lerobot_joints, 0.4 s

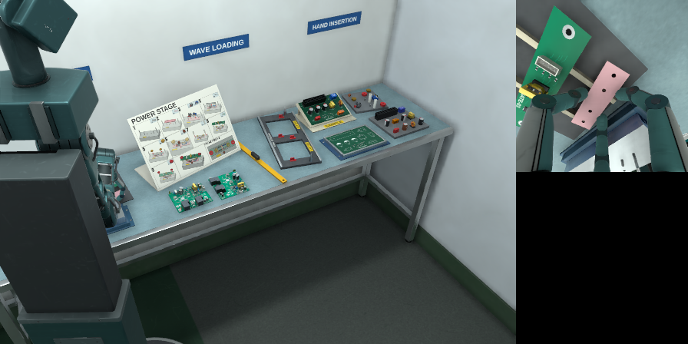R joints -11 11 88 20 -65 148, 491 116 25, 0 0 -100, -77 -64 0, 47, tips 0 -33 152, 28 16 152, -27 15 152. Torso joints 741. Base. Camera -766 -429 1145, 78 -1 -62, -2 -100 -1
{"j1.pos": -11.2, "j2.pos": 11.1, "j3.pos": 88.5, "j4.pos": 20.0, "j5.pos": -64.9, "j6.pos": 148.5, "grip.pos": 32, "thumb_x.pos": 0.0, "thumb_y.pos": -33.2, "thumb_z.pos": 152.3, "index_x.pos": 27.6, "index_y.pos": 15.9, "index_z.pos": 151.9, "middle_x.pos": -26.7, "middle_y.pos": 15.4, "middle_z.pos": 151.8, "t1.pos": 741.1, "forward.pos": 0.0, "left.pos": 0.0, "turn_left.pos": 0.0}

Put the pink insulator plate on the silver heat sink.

{"j1.pos": -11.2, "j2.pos": 11.3, "j3.pos": 91.6, "j4.pos": 19.5, "j5.pos": -68.0, "j6.pos": 149.7, "grip.pos": 22, "thumb_x.pos": 0.0, "thumb_y.pos": -26.3, "thumb_z.pos": 150.3, "index_x.pos": 23.4, "index_y.pos": 13.0, "index_z.pos": 150.6, "middle_x.pos": -21.4, "middle_y.pos": 12.4, "middle_z.pos": 149.9, "t1.pos": 741.2, "forward.pos": 0.1, "left.pos": 0.0, "turn_left.pos": 0.0}
